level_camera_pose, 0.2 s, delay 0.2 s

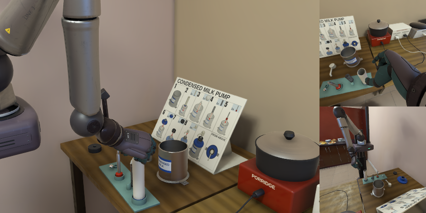R -62 439 870, -3 79 61, 100 0 4, 36, tips 15 11 124, 15 82 125, 6 43 75, -10 40 66, -22 39 60. Base. Camera 644, 0 33 95, 100 0 0
R485610468497579561600500504036t500500500i500500500m500500500r500500500l500500500 B500500500

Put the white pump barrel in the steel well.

R483610468497579561600501504037t500499500
